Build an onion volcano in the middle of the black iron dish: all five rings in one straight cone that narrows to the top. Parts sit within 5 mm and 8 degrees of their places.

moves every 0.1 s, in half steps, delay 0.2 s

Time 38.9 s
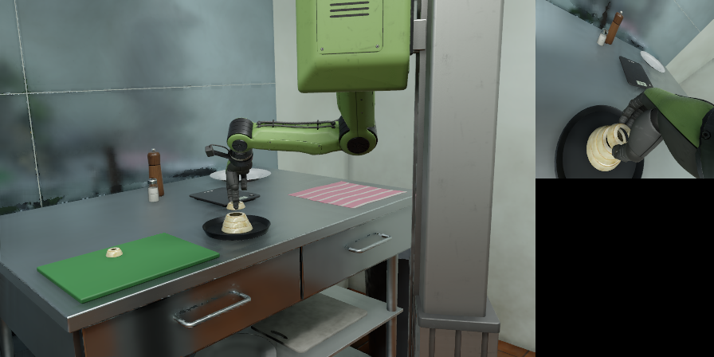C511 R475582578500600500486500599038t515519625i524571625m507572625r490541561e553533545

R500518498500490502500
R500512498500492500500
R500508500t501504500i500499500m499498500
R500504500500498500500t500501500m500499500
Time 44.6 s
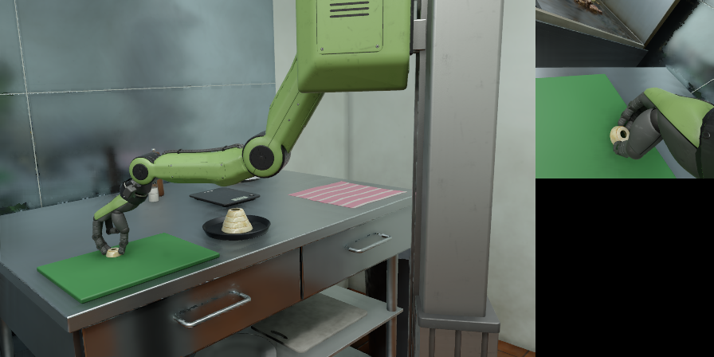C511 R403596530500600500404500528026t515525624i524566626m506566626r490540564e498539509

R500498500
R500484502
R503468503500502500500
R519456514500506500500
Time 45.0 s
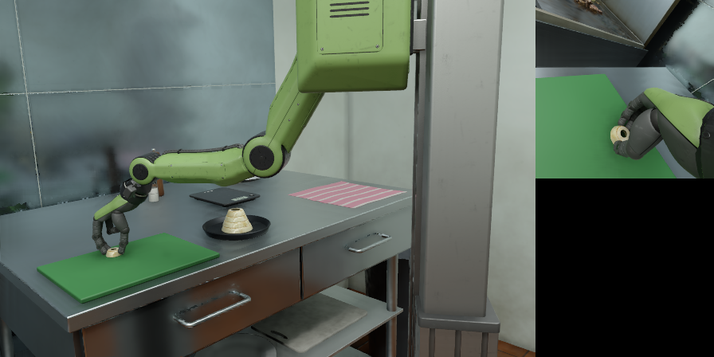C511 R403596530500600500404500528026t515525624i524566626m506567626r490541562e498539509

R541456528500512500500
R567464545500520500500
R584472556500526500500
R593480562500530500500
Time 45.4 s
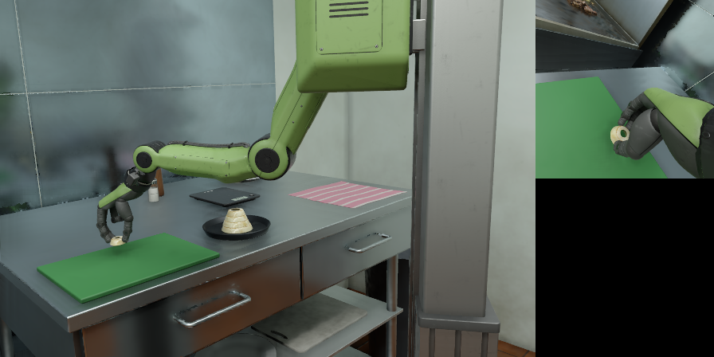C511 R407589533500600500405500533026t515525624i524566626m506567626r490541562e502541510

R593484564500532500500t499503500i499499499r500500499
R593486564500534498500
R593486562500534498500
R591486562500536498500
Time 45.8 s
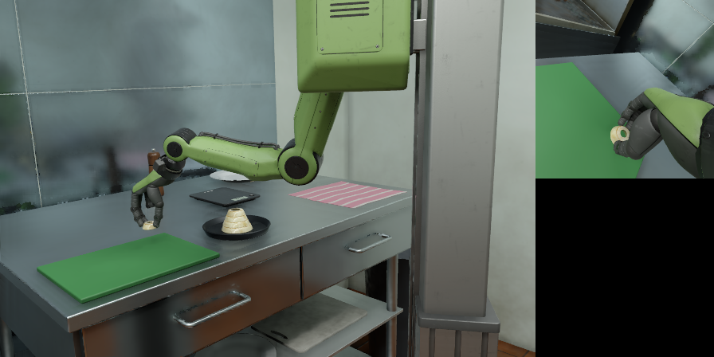C511 R426584545499600500414499551026t515525624i524566626m506567626r490541562e519545518

R589486563500538500500
R584486560500540500500
R579488555500540500500
R572488550500538498500
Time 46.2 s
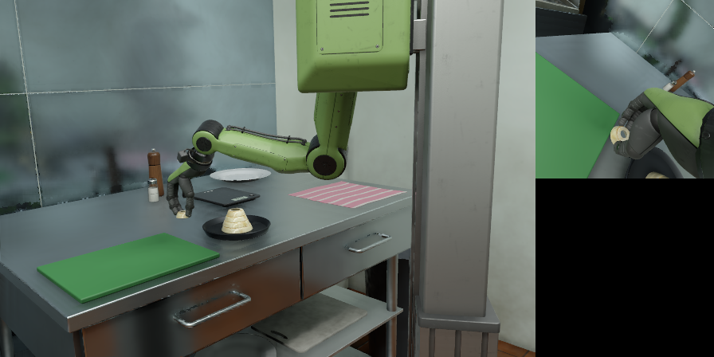C511 R445581558500600500430500572026t515525625i523566625m506567626r490541561e535544529

R565488545500538498500
R560490540500540498500
R553492538500538500500
R541494530500532500500
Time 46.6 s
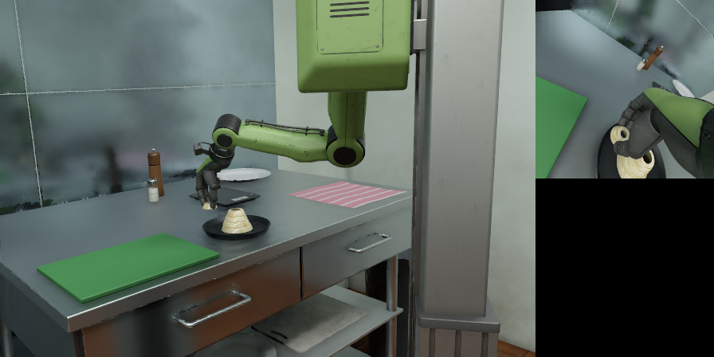C511 R460578568500600500453500588026t515525625i523566625m506567626r490541561e546538538

R531496520500524500500
R524498515500522498500
R524500517500522498500
R525504519500522500500
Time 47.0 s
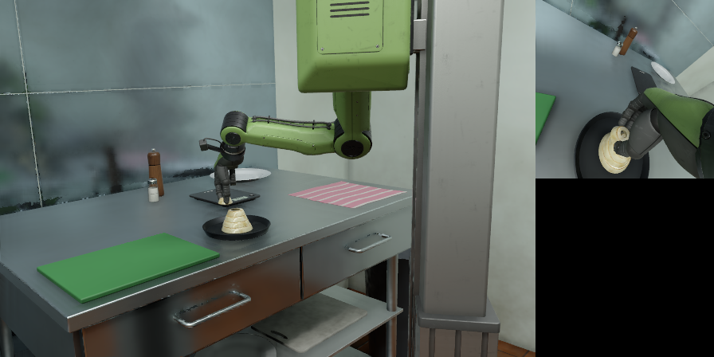C511 R469577574499600500475500597026t515525625i523566625m506567626r490541561e550535543

R526508517500520500500
R519508512500514500500
hold
hold
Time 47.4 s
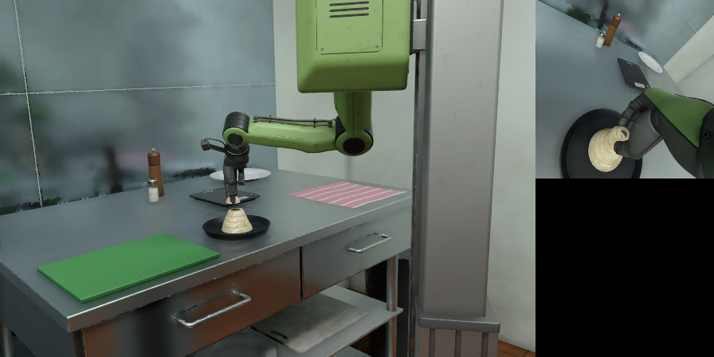C511 R474578578500600500490500599026t515525625i523566625m506567626r490541561e551533545

hold
hold
R500508500500494500500
R500520500500488500500
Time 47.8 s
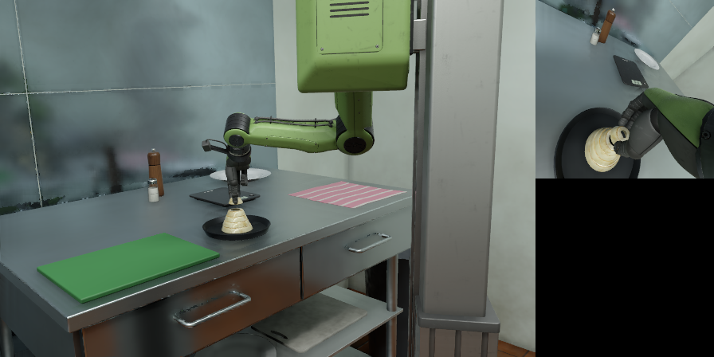C511 R475579578500600500493500600026t515525625i523566625m506567626r490541561e552533545

R500524500500486498500
R500518500500488500500
R500512500
R500508498500496500500
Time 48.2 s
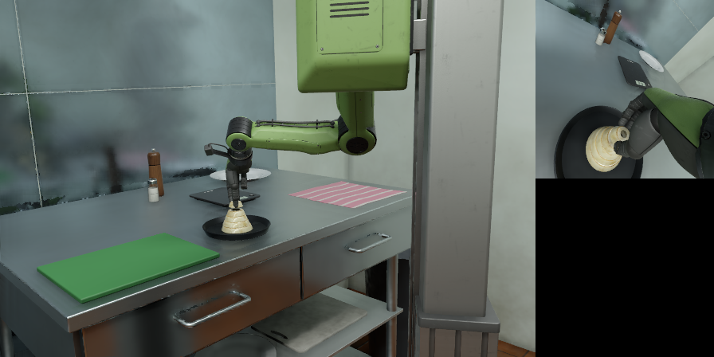C511 R475582579500600500486500599026t515525625i523566625m506567626r490541561e553533545

Rt500501500m500499500
Rt500499500i500501500m500501500
Rt500498500i500503500m500502500
Rt500496500i500504500m500504500
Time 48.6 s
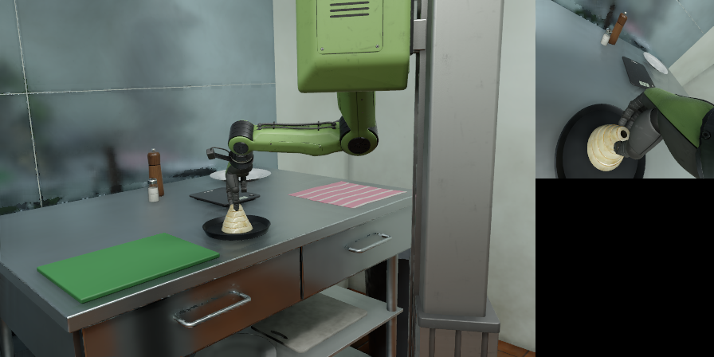C511 R475584578500600500482500598026t515525625i523566625m506567626r490541561e554533544

Rt500495500i500505500m500505500
R500500500t500497500i500504500m500505500r500499502
Rr500499503
Rr500499504
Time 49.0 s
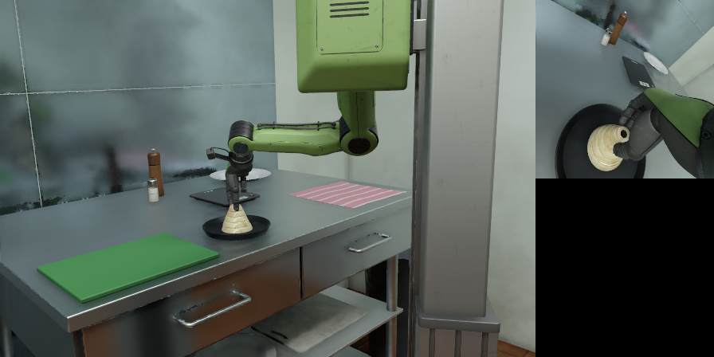C511 R475584578500600500482500598034t514521625i523570625m506571626r490541561e554533544

Ri501501501
Rt501501500r500500502
hold
hold
